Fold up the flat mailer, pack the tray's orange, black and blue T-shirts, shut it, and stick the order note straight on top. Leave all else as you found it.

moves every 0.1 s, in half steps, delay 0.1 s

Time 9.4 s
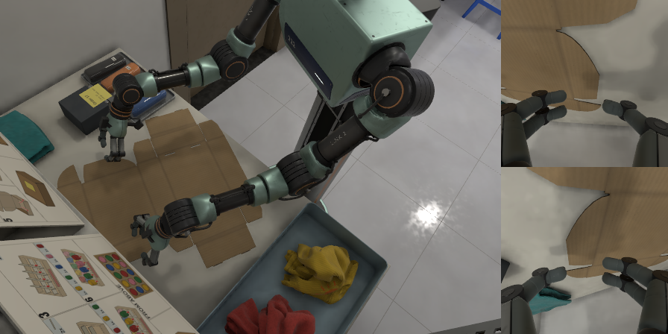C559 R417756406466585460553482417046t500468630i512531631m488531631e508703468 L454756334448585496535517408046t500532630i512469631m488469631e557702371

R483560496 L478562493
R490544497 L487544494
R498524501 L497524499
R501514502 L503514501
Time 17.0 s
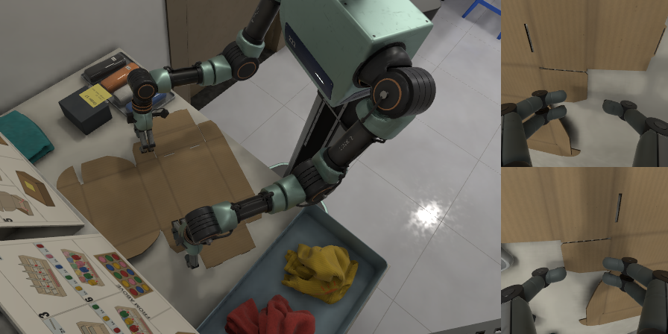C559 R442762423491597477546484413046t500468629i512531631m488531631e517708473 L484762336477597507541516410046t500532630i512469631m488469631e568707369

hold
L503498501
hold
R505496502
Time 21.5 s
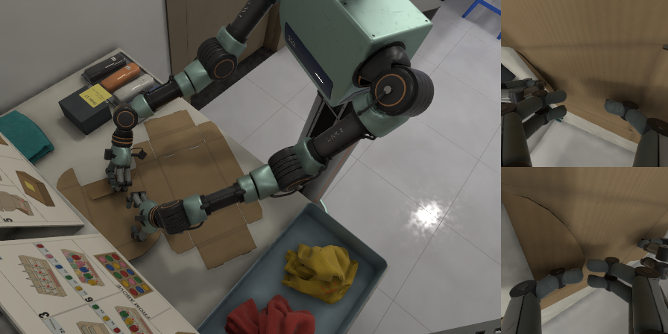C559 R427766380487573433562454437000t500492623i512509627m488509627e499695458 L445759357439576525517542411049t500536631i512469631m488469631e552700372

Rt500488509i500507504m500507504 L517474438481486490500t500497499
Rt500485509 L517496427479486491500
R506512504t500486507 L516504425481488490500t500498499
Rt500486506 L514510424481488490500
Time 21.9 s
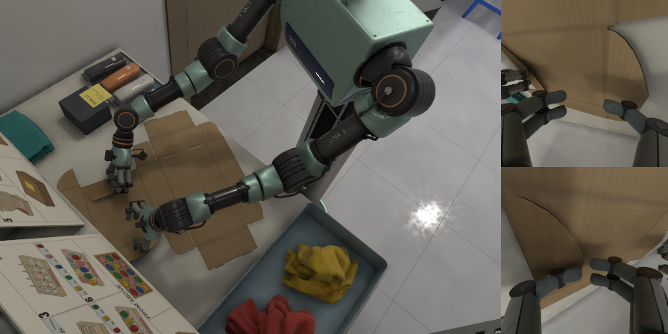C559 R428765380486573433562454437010t500488627i512515630m488515630e499694458 L448756344443581510526530408047t500533630i512469631m488469631e554700371

Rt500486506 L511510429482488492500
Rt500486506 L508516458487492494500
Rt500486506 L501524487
Rt500486506 L498526501
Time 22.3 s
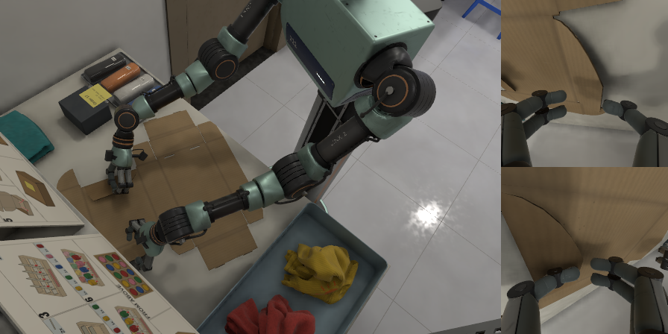C559 R428765379486573433562454437014t500485629i512516631m488515631e499695458 L451760332447585498534519408046t500533630i512469631m488469631e553699367

Rt500486505 L497526503
Rt500486505 L497526503
Rt500486505 L496524506
L492514514
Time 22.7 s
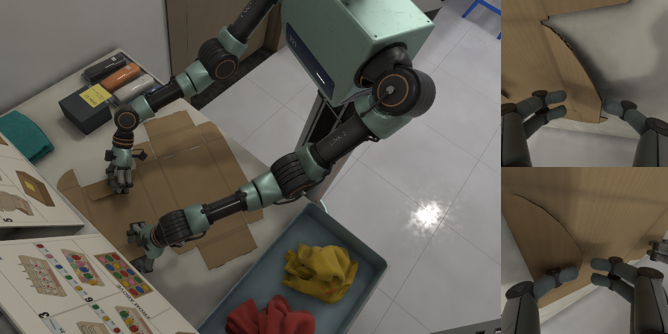C559 R428765379486573433562454437015t500483629i512516631m488515631e499695458 L450766333447585498534519408046t500533630i512469631m488469631e552698366

L488502524503502501500
L486494529
L484492532503502501500
L489482526508504503500
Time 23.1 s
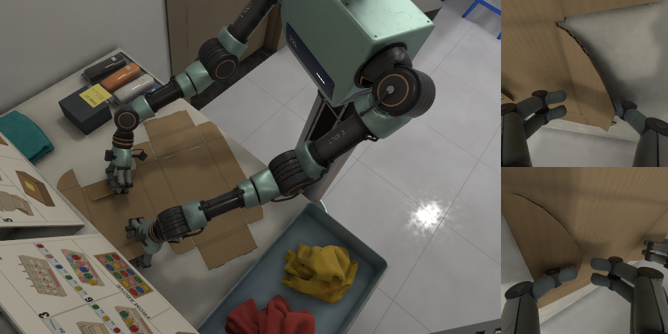C559 R428765379486573433562455436016t500483629i512516631m488515631e499695458 L448765338446584500533521408047t500533630i512469631m488469631e550698368

L491468521513508506500
L491464521514510508500
L490466525514510508500t500498499
Rt500489504 L493470531516510507500
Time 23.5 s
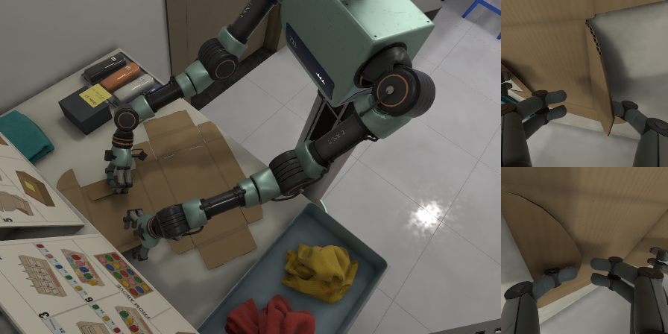C559 R428764379486573434562455436017t500482630i512516631m488515631e499695458 L446759343442581511526531408048t500534631i512469631m488469631e551698368

L495472536516510507500t500498500m500501500
Rt500490504 L489484543510508505500t500495499i500503499m500504499
Rt500491504 L482496548508506503500t500490497i500507498m500507497
L478512543508504503500t500487496i500509497m500509497
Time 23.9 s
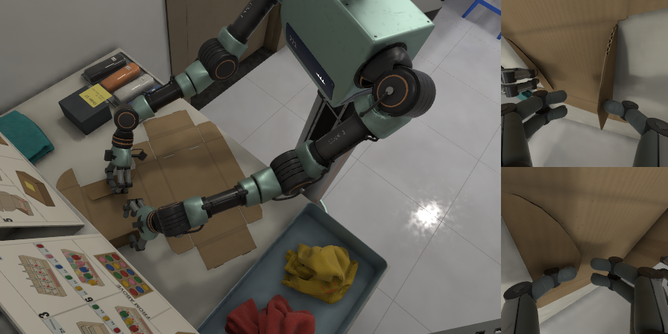C559 R428764379485573434563455436017t500481630i512516631m488515631e499695458 L445755350440577520520539410046t500534631i512470630m488471630e552699369

Rt500492504 L481522533508504503500t500492498i500505499m500504499
L484530525508504503500t500496499i500504500m500504500
Rt500492504 L488534520508506503500t500497500i500503501m500503501
Rt500493504 L490534513505504502500t500497500i500504500m500504500
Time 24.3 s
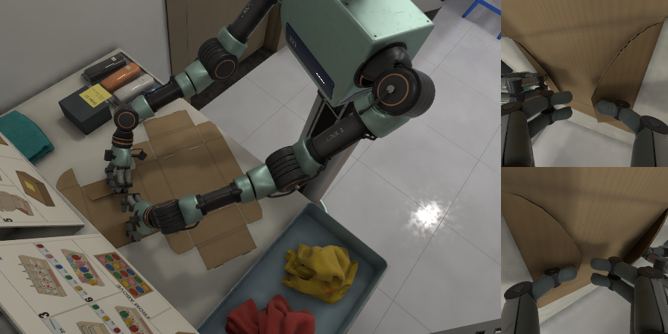C559 R428764379486573434563455437017t500482630i512516631m488515631e499694458 L441760356438574526516544412029t500524627i512477629m488477629e549697369

L493532509504502500500t500496499i500504499m500504499
L495524508t500495499i500505499m500505499
L497518508t500494499i500505499m500505499
Rt500493503 L499520509t500495500i500505499m500505499
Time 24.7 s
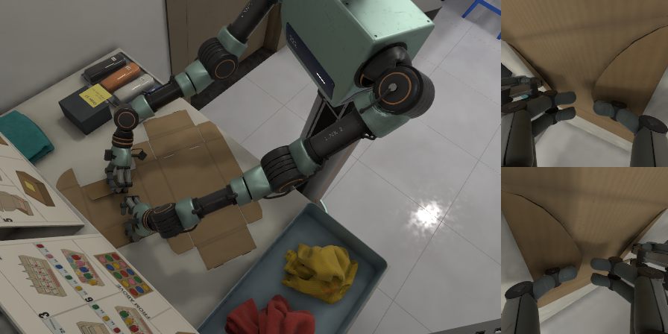C559 R428764380485573433563455437017t500482630i512516631m488515631e499694458 L440764357438573528514546412018t500518625i512483628m488483628e544693367

Rt500494503 L500520511t500495500i500505499m500505499
L501520513504502500500t500495500i500505499m500505499
Lt500495500i500505499m500506499
R508520503t500495503 L503516514t500494500i500505499m500505499
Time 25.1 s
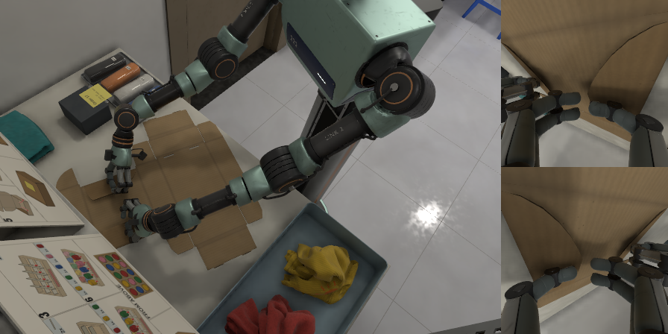C559 R428764380486573433563455437017t500482630i512516631m488515631e499694458 L439765356438573527514545412007t500513624i512489627m488489627e544692366

R509520501 L504516511t500505506i500495504m500495504
R510520498 L505514509t500508507
R511520496t500495503 L506514504t500511508
R513520495 L508516499t500510507
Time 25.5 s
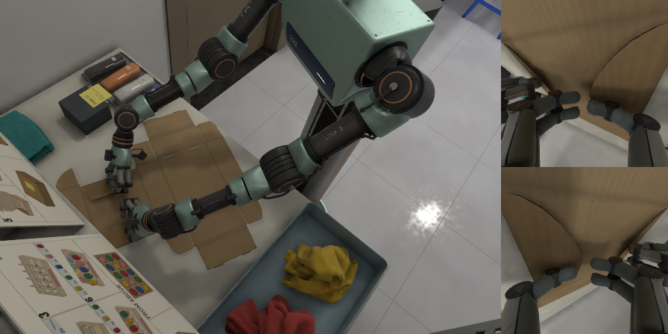C559 R428764380485573434563455436017t500482630i512516631m488515631e499694457 L439765357438573528513545412010t500513627i512486630m488486630e544692366

R514520492 L509518496t500510506
R515520490t500496502 L510518492t500511506
R515520488t500497502 L511520489
Rt500498502 Lt500512505
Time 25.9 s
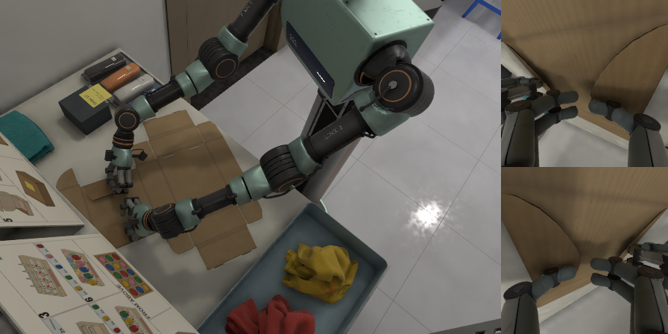C559 R428764379485573434563456436019t500480631i512516631m488515631e499694457 L439764357438573528513546412013t500514629i512484631m488484631e544692366

Rt500499502 L510520492
Rt500500502 Lt500512504
Rt500500502 Lt500512504
Rt500501501
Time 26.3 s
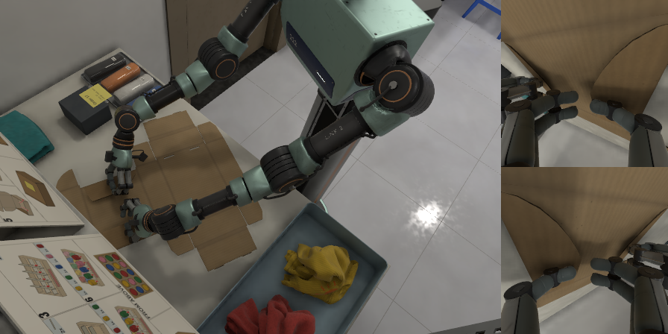C559 R428764378485574434563456436018t500480631i512516631m488515631e499694456 L440764356437573528513545412014t500516629i512484631m488484631e544692366

R514520492 Lt500512504
R515520490t500501501 L512522491
R518520486t500501501 L513522489
R518520485t500501501 L514522486t500511504
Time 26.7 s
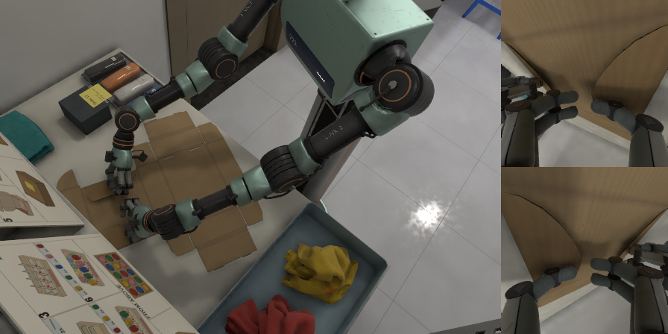C559 R429764378485573434563455436017t500482631i512516631m488515631e499694456 L440764355437573528513545412016t500517629i512484631m488484631e545693365

Rt500501501 L513522490
L511522496
R512520498 L509522501
hold
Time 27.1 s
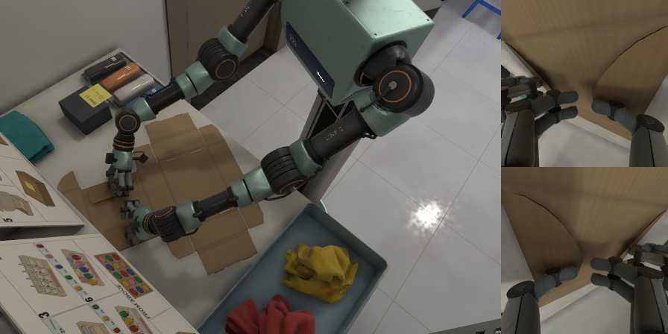C559 R429764377485573434563455436016t500483631i512516631m488515631e499693456 L440764354438573528513545412017t500518629i512484631m488484631e545693365

R511510500498500494500t500493500i500506500m500506500 L511512496t500517504i500494500m500493500
R508484510502502495500t500488502i500508500m500509500 L516488487500498496500t500520503i500492500m500492500
R502458523506506498500t500494502i500501500m500502500 L523462476496494495500t500513503i500498500m500498500
R489444543508508503500t500488501i500507500m500507500 L530450461492492497500t500514500i500493500m500493500
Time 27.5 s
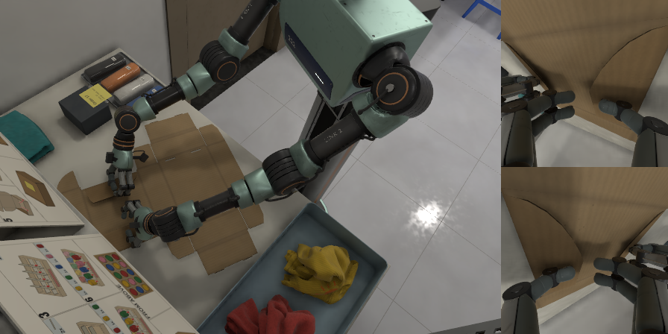C559 R429761379485575436561456434029t500476632i512521631m488522631e503697458 L442761352439575526516543411038t500533632i512478631m488478631e549697367

R480452566511508506500t500485500i500510500m500509500 L540452444489492494500t500512498i500491500m500491500
R483454567517508500500t500489499 L542452447490492485500t500504498
R492446557525508492500t500498498m500506500 L540444459492492475500t500495498i500494500
R505462562527508487500 L553462465493492471500t500491499
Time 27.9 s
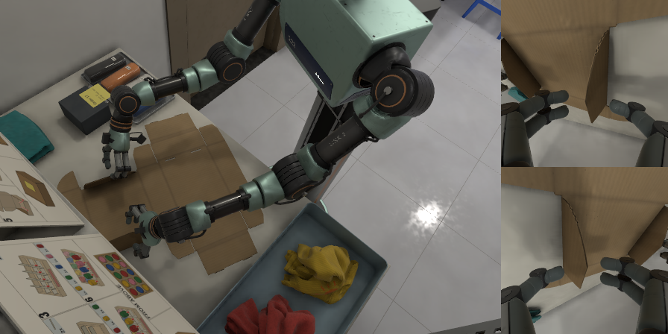C559 R426751392482583447558465426049t500464631i512530631m488530631e506700462 L450751342446583517525535410052t500540630i512470631m488470631e554699366

R519492576527508487500t500504499 L572494466493494471500t500493499
R527512586527506487500 L585512469494494472500
R529514587527506487500 L587512471494494472500t500498500
R531516587527506487500 L588518472495494470500
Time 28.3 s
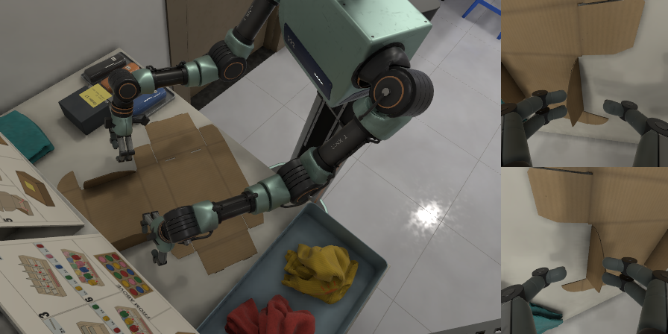C559 R430751409487593465551476417046t500468630i512531631m488531631e508703467 L467751335464593511536524410046t500533629i512469631m488469631e560702365

R533522579527506485500 L583522476495494470500
R543536556518504491500 L570536499496494478500
R556552528509502496500 L556552528
R547542510 L536542531499500498500
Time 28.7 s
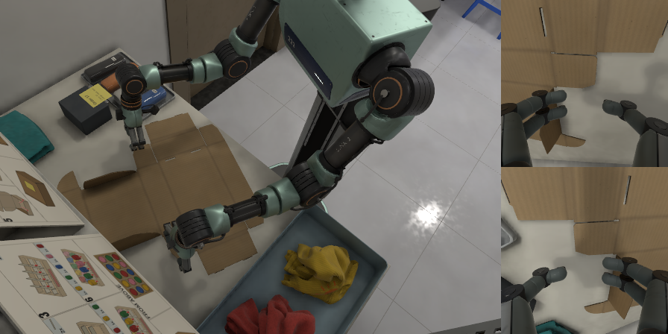C559 R438759422492597478547484413046t500468630i512531631m488531631e514706472 L482759334478597507542516411046t500532630i512469631m488469631e566706367

R522518502 L517518517
hold
hold
hold
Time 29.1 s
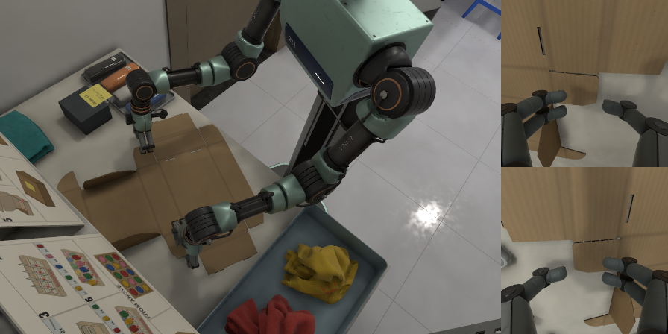C559 R441762422492597478547484413046t500468630i512531631m488531631e516707472 L484762336477597507542516411046t500532630i512469631m488469631e568707369

hold
hold
L505496502
hold
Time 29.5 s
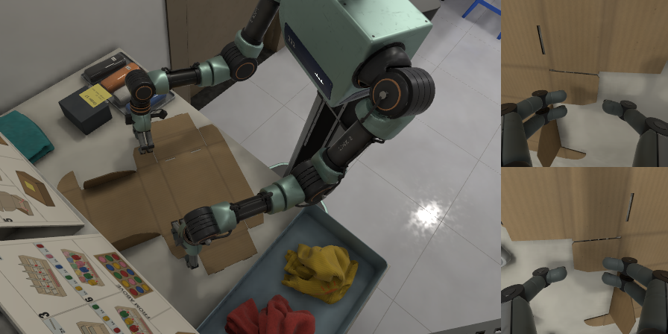C559 R441762422492597478547484413046t500468630i512531631m488531631e516707472 L484762336477597507542516411046t500532630i512469631m488469631e568707369

hold
hold
R502518493 L496520501
R501538487498500501500 L493540503
R500538489 L494540502
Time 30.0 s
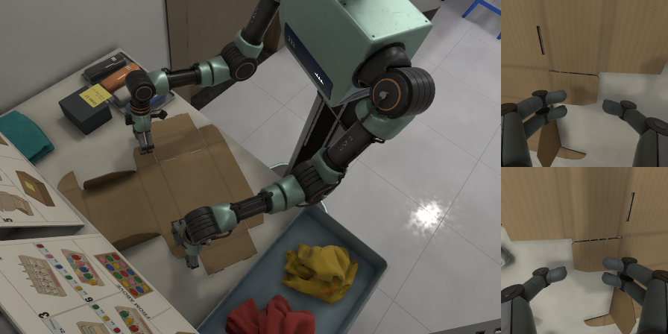C559 R441763421492597478547484413046t500468630i512531631m488531631e516707471 L484763336478597507542516411046t500532630i512469631m488469631e568707369

R500528496 L498528501
R505514496 L498512505
R510506492 L498506511
R508506488t500499501 L495506515
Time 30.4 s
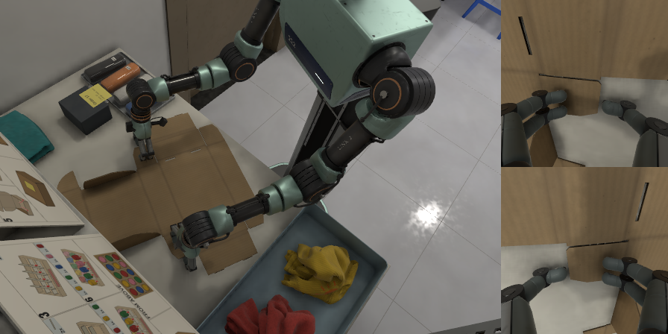C559 R441769419492597477547484413045t500469629i512531631m488531631e516707470 L483769337477597507542516410045t500531628i512469631m488469631e566706369

R508506488 L495506515
R509506486 L494506517
R511506485 L492506518t500499502
R508506488t500503501 L494506517
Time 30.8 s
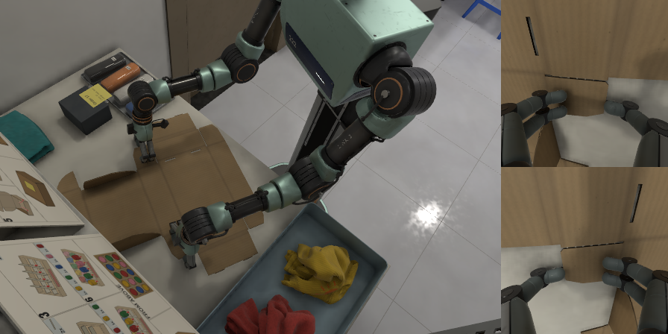C559 R442768417491597478547485413050t500464629i512531631m488531631e517706468 L482769338478597505542515410049t500536629i512469631m488469631e565706371

R507506491t500506501 Lt500495502
R507500491497500497500t500507500 L496500512t500493501
R508490488t500508500 L495492515t500491501
R508484488t500510499 L493484516t500490500
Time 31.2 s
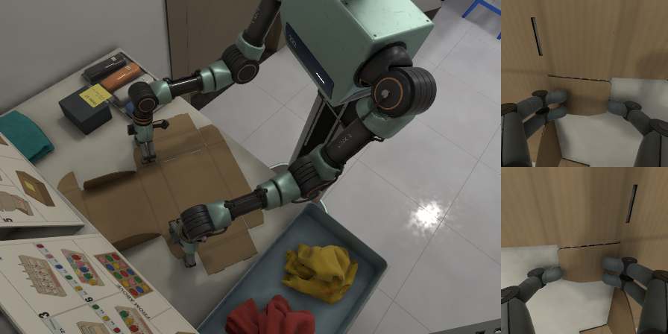C559 R442768417491597479547485413052t500462631i512531631m488531631e517706468 L482768339478597505542514410052t500538631i512469631m488469631e565706371

R510478487495500498500t500512498 L494480517t500488498
R512474487492500497500t500514497 L496474519508502505500t500486497
R513474484490498495500t500515496 L495472521511502506500t500484496
R512476482487498494500t500517495 L493474522513502506500t500483495
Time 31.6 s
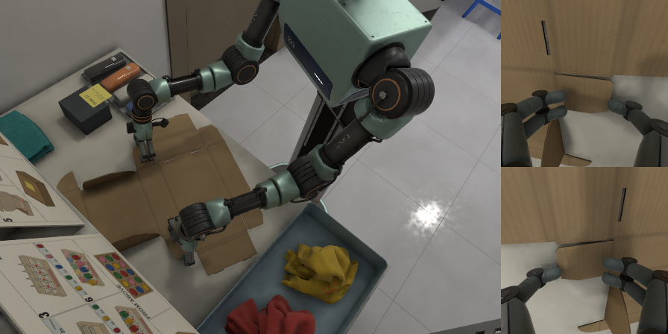C559 R443764416492597476547483413054t500460633i512531631m488531631e517707468 L481764340477597508541517410054t500540633i512469631m488469631e566706371

R514476480486498492500t500518494 L492476524516502507500t500481494
R515478477484496491500t500520493 L491480527516502509500t500480493
R518480474481496490500t500520493 L490482530518504508500t500479492
R519484471480496488500t500521494 L488482535521504509500t500478492
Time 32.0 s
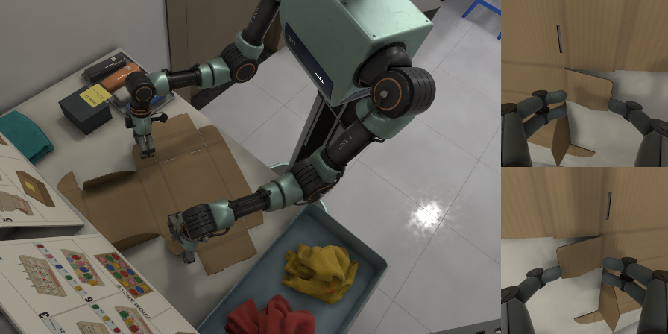C559 R443758415496595470548475416052t500462631i512531631m488531631e516707470 L481758341473595514539524411053t500540632i512469631m488469631e567706368

R519488471480496488500t500519495 L488486535523504508500t500479493
R509482484484498493500t500503500 L492480518518502508500t500502501
R510478487484498493500t500491503 L496478517516502509500t500511504
R512480487484498493500t500488504 L498480518514502509500t500512504
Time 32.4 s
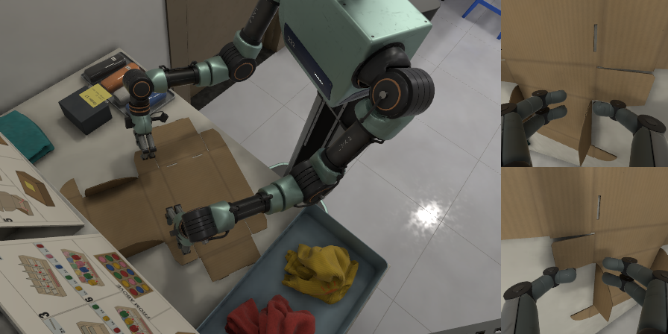C559 R446756410502591460547463420033t500481625i512531631m488531631e515707471 L478756346469592526536536414033t500520626i512469631m488469631e567706368

R511482485484498493500t500490503 L495484519516504507500
R516494475486496492500 L487492528516504507500
R520502462486496492500t500498500i500499500m500499500 L481500540514502508500i500501500m500501500
R523502455487498494500 L479504547511502506500
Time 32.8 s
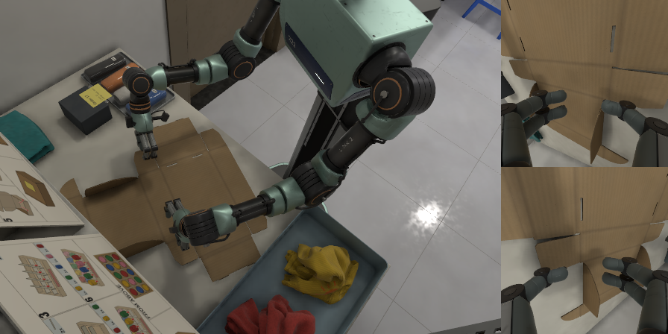C559 R449753405509586449547452426045t500469630i512531631m488531631e515706471 L476753352464586537531548418045t500531629i512469631m488469631e567706367

R527502453490498495500t500506500i500496500m500496500 L478504549508502505500t500494500i500504500m500504500
R525512458492498497500i500495500m500495500 L481510544508502503500i500505500m500505500
R520524462492498497500i500491500m500491500 L485524538508502503500i500509500m500509500
R513532472490500497500t500503500i500495500m500495500 L487532528508502505500t500497500i500505500m500505500
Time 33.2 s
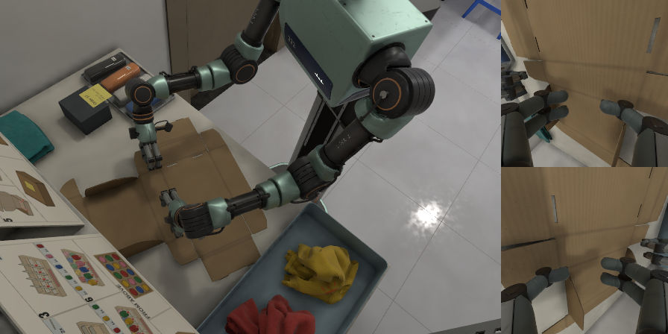C559 R454754396512582444546446430038t500473629i512528631m488528631e516706467 L471754361462582543529554421038t500527630i512472631m488472631e565706371

R510534477490500495500t500506500i500495500m500495500 L490536523508502505500t500494500i500505500m500505500
R509534486492498497500t500508500i500495500m500495500 L493534516508500503500t500492500i500505500m500505500
R507530491495498498500i500495500m500495500 L496530512505500502500t500493500i500505500m500505500
R506522493t500501500i500495500m500495500 L498522507t500499500i500505500m500505500
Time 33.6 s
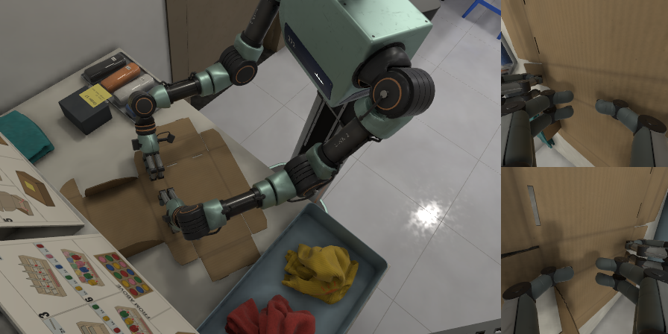C559 R456762391516578439545440434023t500480630i512520631m488520631e515705465 L468762366461578548526560424023t500520630i512480631m488480631e563705371

R505514496t500501500 L498514507t500499500
R504514499t500498499i500498499m500498499 L500514506t500502500i500502499m500502499
R504516499t500505497i500494497m500494497 L500516506t500495497i500506497m500506497
R502514499499502498500t500510495i500489495m500489495 L498516507504502499500t500490495i500511495m500511495
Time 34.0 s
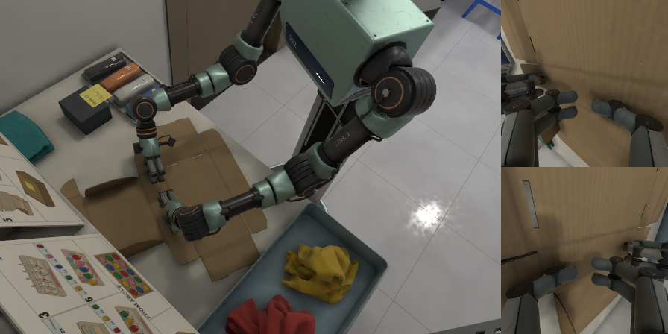C559 R456764390515578439545440434016t500483627i512517630m488516630e515705465 L468764366460578547526559424016t500517628i512484630m488484630e562705371

R501512502t500509496 L495512508504504500500t500501503i500500501m500499501
R501508502499504496500t500495505i500504502m500504502 L494508507503504501500t500506505i500496502
R500502504499504498500t500489508m500508504 L494504507503504501500t500510507i500494503
R498502507500504500500t500486509 L494506507502504499500t500511506
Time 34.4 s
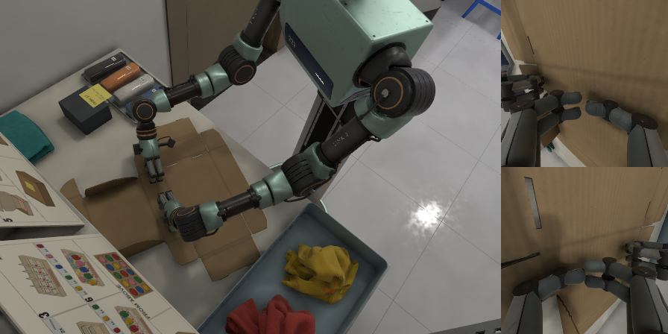C559 R456765390514578439543439433002t500491625i512511628m488510628e515705465 L467765367461578549524560424008t500511626i512486630m488486630e560704371

R495506510500504500500t500487507 L491508505502504499500t500510506
R495508510499504498500t500488505i500501501 L491510505502504499500t500510505
R495510510499504498500 L493510505502504499500t500510505
Rt500489504
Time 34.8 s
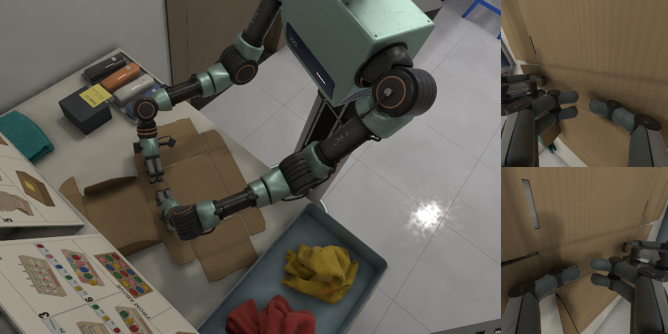C559 R455764391512577438542439433014t500485629i512516630m488516631e515705466 L465764368462578549523560423014t500515629i512484631m488484631e557702371

R498506511502500499500t500486504i500503500m500503500 L498506501t500513504i500497500m500497500
R494476524506500500500t500479503i500508500m500508500 L506476487497502499500t500520504i500492500m500492500
R488446537510502503500t500485502i500503500m500503500 L513446472492500497500t500514503i500497500m500497500
R486442542510502503500t500484499i500509500m500509500 L520442462492498497500t500512499i500491500m500491500
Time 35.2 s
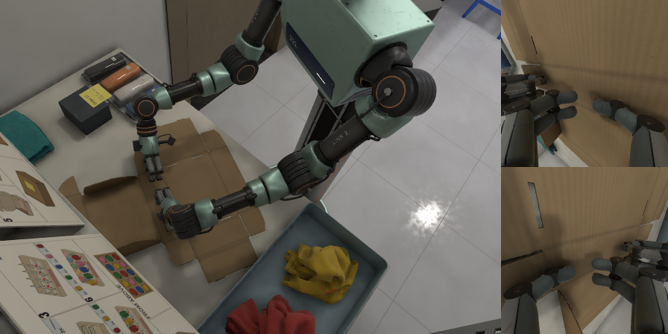C559 R454762394511579440541442430032t500471632i512520631m488520631e517707468 L465762366464580548523558422031t500529633i512480631m488480631e559703371

R489458545510502503500t500496497i500510500m500510500 L525458460492498497500t500504498i500490500m500490500
R489476545508502503500t500501498 L525476460492500497500t500501499i500490500
R485478544510502505500 L523478459490498495500t500498499
R488462552519502505500 L530462456483498489500t500498499
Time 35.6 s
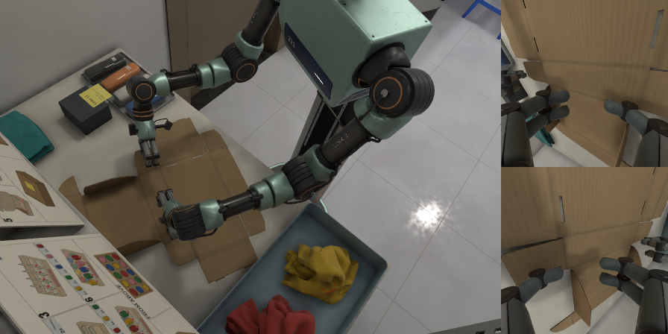C559 R450754403508583445542447426047t500466630i512530631m488529631e516707472 L470754358465584542526552418046t500534631i512471631m488470631e562704368

R495446564529502504500 L544448453476496483500
R508462583532504505500 L563462446475496480500t500499499
R518490596532504505500 L581490443475496480500
R523508605532504505500 L589506438475498480500
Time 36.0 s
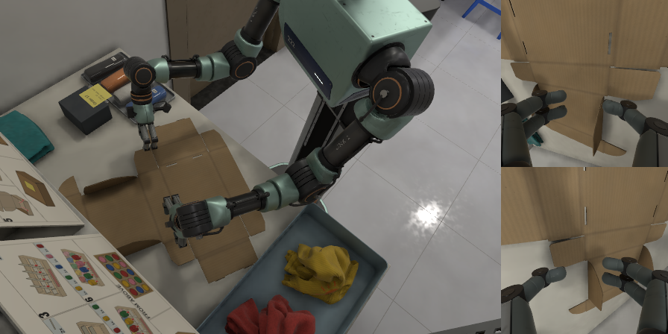C559 R450747418503593463542465416046t500467630i512531631m488531631e518709477 L481747346475593527533535412046t500532630i512469631m488469631e567706366

R521512605531504503500 L588512440476498482500
R526528599527502503500 L589526448481496484500
R532544593518502502500 L589542459485498489500
R539560584509500501500 L587560475
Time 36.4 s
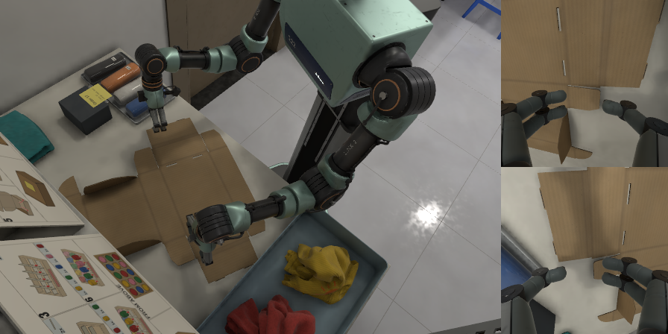C559 R453750437500598480541482410046t500467630i512531631m488531631e522710485 L497750336485598514538518409046t500532630i512469631m488469631e575708364

R540564570504500500500 L579566489497500497500
R527542541 L548544496
R512516515 L517516500
R500502500
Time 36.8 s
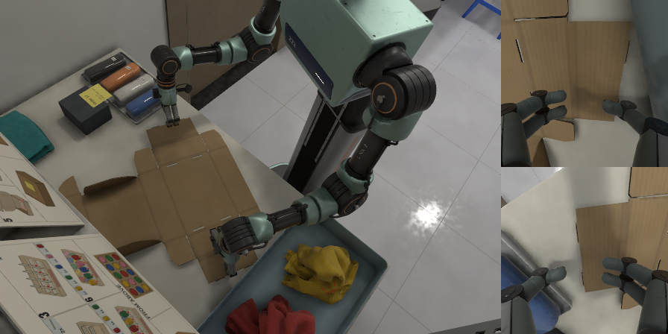C559 R461761452499599484540486410046t500467630i512531631m488531631e530711499 L513761332488599510539514409046t500532630i512469631m488469631e590710363

L500500500
L498498505503500501500
L474490527513500510500
L447482553522500519500
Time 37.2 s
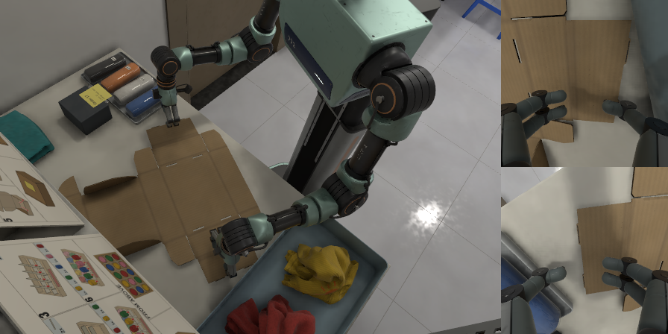C559 R460762451500599484540486410046t500467630i512531631m488531631e530711499 L512762333488599511539515409046t500532630i512469631m488469631e589710363

L432478567528500523500
L427480571530502523500
L428480569530502523500
L429482566530502523500
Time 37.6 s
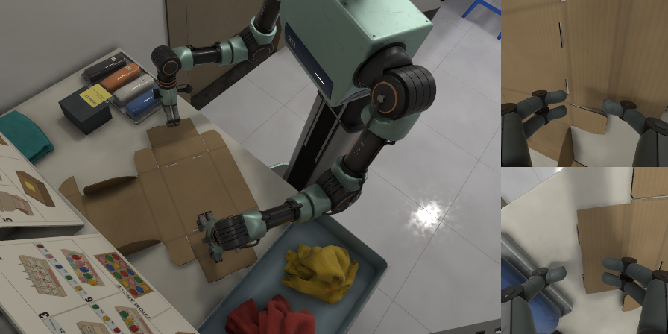C559 R460762451500599484540486410046t500467630i512531631m488531631e530711499 L496758347473591531534539414046t500532630i512469631m488469631e582710366

L427490560524500518500
L420500554516500513500
L414512548
R499498498 L417522541
